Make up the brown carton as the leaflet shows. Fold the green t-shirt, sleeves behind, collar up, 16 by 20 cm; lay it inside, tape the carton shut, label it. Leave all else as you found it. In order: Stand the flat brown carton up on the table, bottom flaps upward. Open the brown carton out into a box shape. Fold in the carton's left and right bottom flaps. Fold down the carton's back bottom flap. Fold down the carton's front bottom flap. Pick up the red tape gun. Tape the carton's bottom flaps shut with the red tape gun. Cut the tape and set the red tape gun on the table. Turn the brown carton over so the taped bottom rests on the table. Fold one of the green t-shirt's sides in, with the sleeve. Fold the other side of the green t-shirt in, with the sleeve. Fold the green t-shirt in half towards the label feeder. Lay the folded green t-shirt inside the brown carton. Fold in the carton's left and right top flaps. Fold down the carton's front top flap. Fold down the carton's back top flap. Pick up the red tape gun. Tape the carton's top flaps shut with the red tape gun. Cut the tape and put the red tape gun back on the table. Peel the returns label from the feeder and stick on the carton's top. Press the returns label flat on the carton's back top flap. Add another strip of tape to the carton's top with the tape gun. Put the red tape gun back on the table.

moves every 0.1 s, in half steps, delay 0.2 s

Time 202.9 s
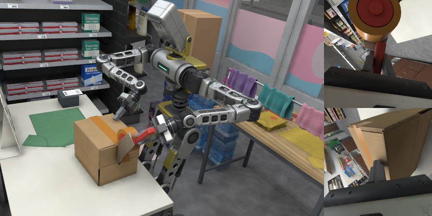C528 R463684565450556433545582536000e434642646 L494662494412539472547564439022e611633530

L495522507508502503500
hold
hold
hold
R504510495 L497508504
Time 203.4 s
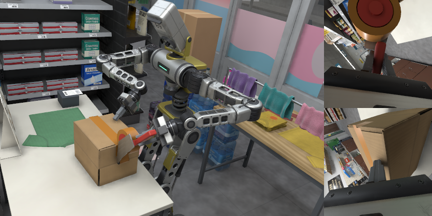C528 R463684565450556434545582536000e434642646 L495663493411537474545567441022e612633530

L503504496507502501500
L509504486512502505500
R503508496 L519510475514500511500
L524514468513498511500
L521514471513498511500
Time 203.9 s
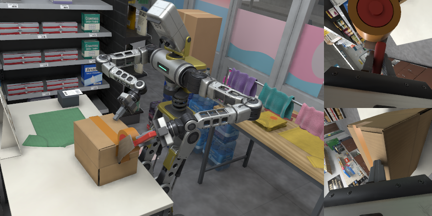C528 R463684565451556433545582535000e434642646 L496665492410538477544570444022e612633531

L519516475514500511500
L516520478514500511500
L515520481515500512500
L517520480515500512500
L516518478514500511500
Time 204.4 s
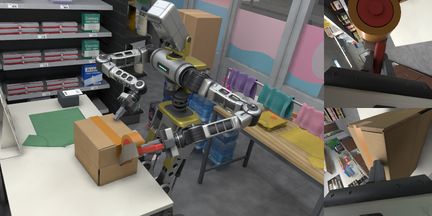C528 R463684565451556433545582536000e434642646 L502670484407531480537580453022e613644534

L516520478514498511500
L517520480513498511500
L515518481513500511500
L508510489
hold
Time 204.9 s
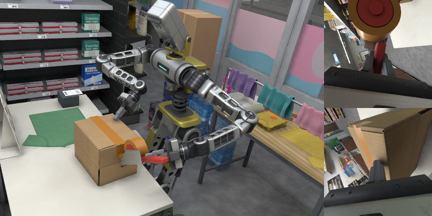C528 R463684565451556433545582536000e434642646 L507675479404524484529588463022e612653536

hold
L491492509496500497500
L485484519489500492500
R502510499 L482482523487500489500
L484484522487500489500
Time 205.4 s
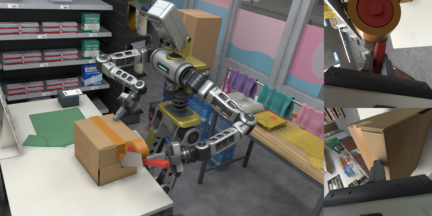C528 R463684565451556433545582536000e434642646 L506675479405525483529588462022e613651535

L484482522486500491500
L484482522487502493500
L485486519490502494500
L486488516493500495500
L488488515495500496500
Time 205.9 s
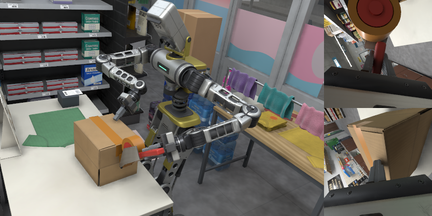C528 R463684565451556433545582536000e434642646 L502671485408533480539578450022e613640533

L488488515495500496500
L489488514494500496500
L488490515495500498500
L487490514497500499500
L489492510499500498500e492480493
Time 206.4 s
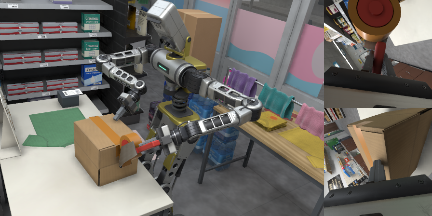C528 R463684565451556433545582536000e434642646 L498669489410536477543571445022e612631530

L493494508e494484496
L495494507501500502500e494486496
L496496506e497492499
Le500500500
Le500504500
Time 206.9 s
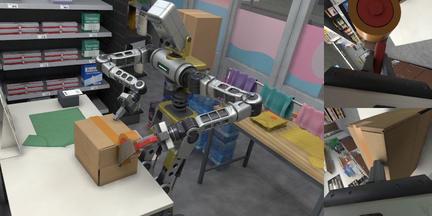C528 R463684565451556433545582536000e434642646 L497667492410537476544570443022e610626529

Le497504499
L498500501e500502500
Le500502500
Le497500499
hold
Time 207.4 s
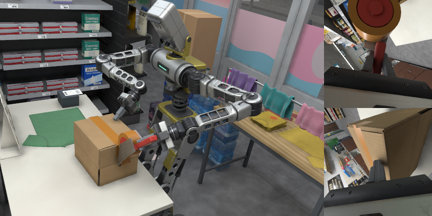C528 R463684565451556433545582536000e434642646 L497668492410537476544570443022e611626529

hold
L496496509500500500500
L494494514497500499500
L494494514497500499500e502504499
L492492515499498498500e506522504
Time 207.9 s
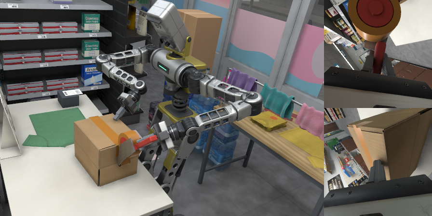C528 R463684565451556433545582536000e434642646 L496667492411538476544568442022e610624529

Le500514500
hold
hold
hold
L495502507
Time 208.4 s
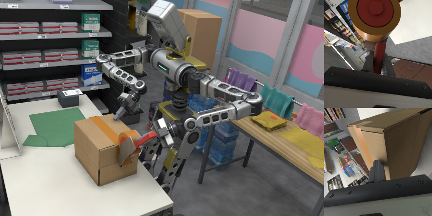C528 R463684565451556433545582536000e434642646 L496666494412540474547565440022e611626529

L496506505
L496508505507500505500
L496508505
L497508504507502505500
L497510504
L496508505
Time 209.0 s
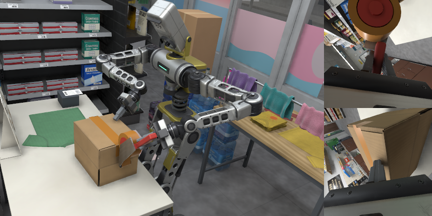C528 R463684565451556433545582536000e434642646 L497668493411539474546566441022e610625529

hold
L496504505503500501500
hold
hold
L502504499504500503500e496486500
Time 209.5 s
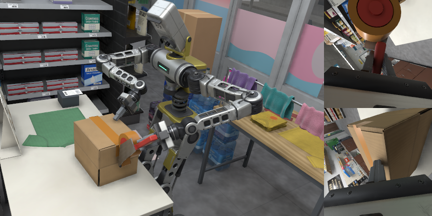C528 R463684565451556433545582536000e434642646 L497668493411538475545568442022e610624529

L504504495505500504500e487460497
L502502495505500504500e480448492
L499500494506500504500e478458491
L502498490505500504500e484470495
L504498491505500504500
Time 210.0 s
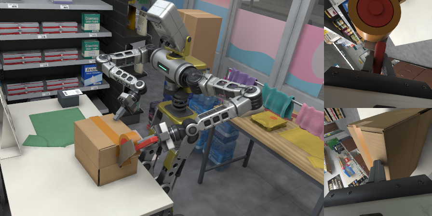C528 R464684565451556433545582536000e434642646 L497669492410537476544570444022e607616528

L507498487507500505500
L510498479511500508500
L513496473513500511500
L516484469519500515500
L517476471523498518500
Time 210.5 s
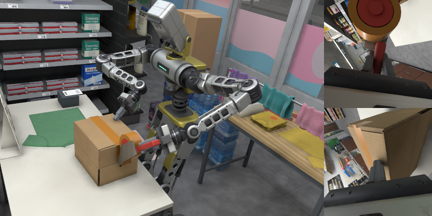C528 R463684565451556433545582536000e434642646 L499669488408534479540575448022e603609526

L513474473523498518500
L510474477520500517500
L503474489515500512500
L498480501
L494488505505500504500
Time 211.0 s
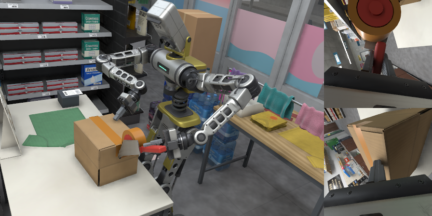C528 R463684565451556433545582536000e434642646 L503663481404524484528588463022e600605526

L494496505
L493498508
L495498507
L497496504
hold
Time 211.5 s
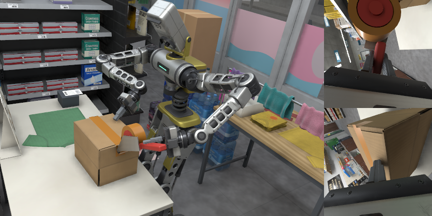C528 R463684565451556433545582536000e434642646 L502661483404523484527589464022e600605526

L498496501
hold
hold
L504502494
L510508488
L512516485
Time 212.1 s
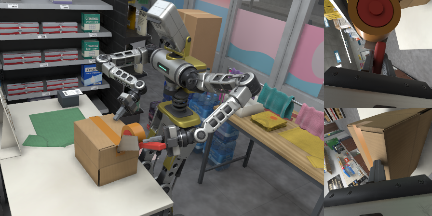C528 R463684565451556433545582536000e434642646 L502661483404523484527589464022e600605526

L510520488500500500500
L511522490499500498500
L509518491497500499500
L506510495
hold
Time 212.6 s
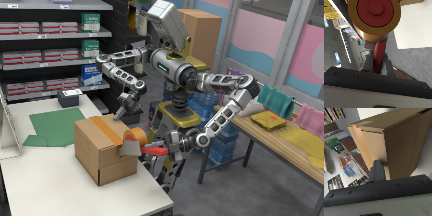C528 R463684565451556433545582536000e434642646 L505666480404524484528589463022e599607525

hold
hold
L491488509495500496500
L484480517487500489500
L482474523485500488500
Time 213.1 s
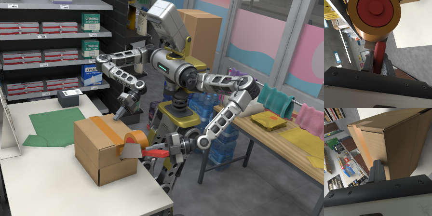C528 R463684565451556433545582536000e434642646 L505666480405525483530587461022e600606525

L484476522486500489500
L484476522486500489500
L484476522486500489500
L484474522486502489500
L482476523486502489500
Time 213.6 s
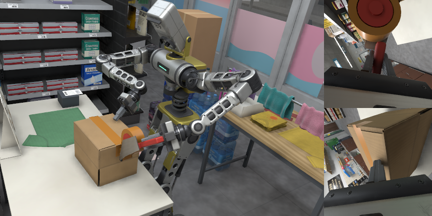C528 R463684565451556433545582536000e434642646 L500659486409535478541574448022e602601529

L480480526483500489500
L475484531483500489500
L474486533483500489500
L474486533482502487500e507542487
L474484532482502487500e492524484
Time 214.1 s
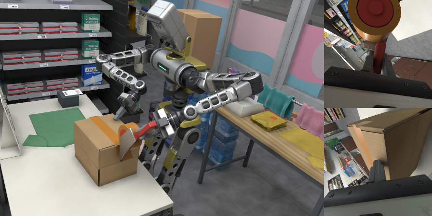C528 R463684565451556433545582536000e434642646 L494654494414543471550558436022e606608530

L475486531482500487500e485526480
L474490533483500489500e481534476
L473494534483500489500e474538471
L473496534482500487500e462550466
L475498531485502488500e458562466
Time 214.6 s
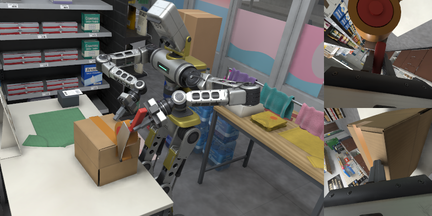C528 R463684565451556433545582536000e434642646 L487652502421548462557537427022e602617524

L481504521493502495500e468546478
Le486518489
hold
hold
L499512498510500506500
L504508491514500509500e515466517
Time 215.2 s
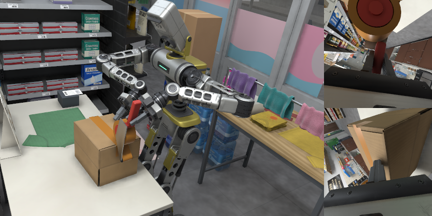C528 R464684565451556433545582536000e434642646 L484650506425550458559524423022e597625519

L507504487514500511500e517460520
L509500486514500511500e517464520
L511502486514500511500e515468520
L512506485513500511500e516476519
L512510485513500511500e511480517
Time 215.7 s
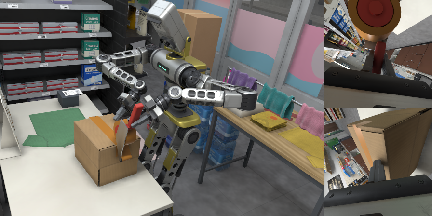C528 R464684565451556433545582536000e434642646 L486650503421549463557536426022e602616524

L512508485514500509500
L510512488512500505500
L506514490507498505500
L504518494505498504500
L501520497505500504500
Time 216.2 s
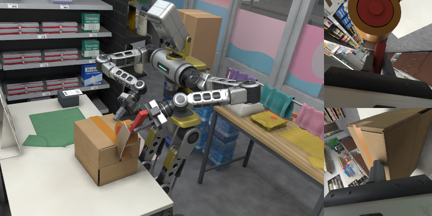C528 R464684565451556433545582536000e434642646 L489654500418546467554547430022e605613527

hold
L496510505
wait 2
L495510507
L495512507
L495516507
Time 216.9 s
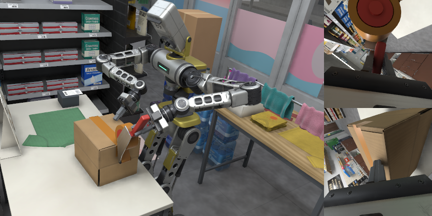C528 R464684565451556433545582536000e434642646 L490656498417545467554549431022e605614527

L494518505
L493518508
L491518509
hold
hold
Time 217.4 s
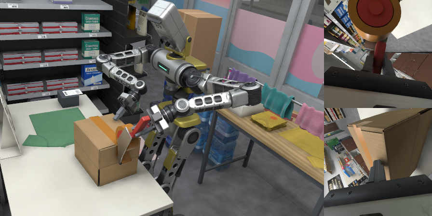C528 R464684565451556433545582536000e434642646 L491657498417545467554549431022e605614527

hold
L498504501505500502500
L505494493509502504500
L511492483511502508500
L519498472513500511500
L521508471515500512500
